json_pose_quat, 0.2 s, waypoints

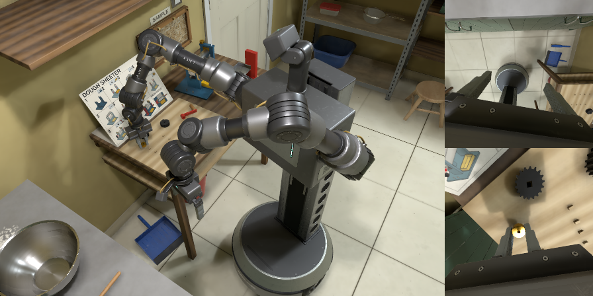R 392 -584 40, 0 0 -100, -99 12 0, 24. L 529 6 328, 0 0 -100, 0 -100 0, 110. Base. Camera 810 558 1213, -42 -54 -73, -75 65 -5
{"right": {"position": [0.392, -0.584, 0.040], "rotation": [0.001, 0.663, -0.748, 0.000], "gripper": 0.024}, "left": {"position": [0.529, 0.006, 0.328], "rotation": [0.001, -1.000, 0.000, 0.001], "gripper": 0.110}, "base": [0.000, 0.000, 0.000]}

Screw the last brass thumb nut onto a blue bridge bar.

{"right": {"position": [0.380, -0.596, 0.079], "rotation": [0.009, 0.675, -0.738, 0.000], "gripper": 0.000}, "left": {"position": [0.528, 0.007, 0.328], "rotation": [0.000, -1.000, 0.000, 0.000]}}
